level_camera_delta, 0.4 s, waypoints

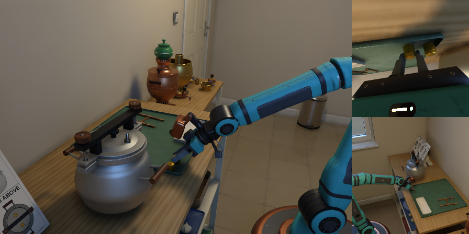R 24 569 896, -69 72 10, -15 0 -99, 27. Camera 601, 2 42 91, 100 -4 0

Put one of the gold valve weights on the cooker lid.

R500483500500500500473
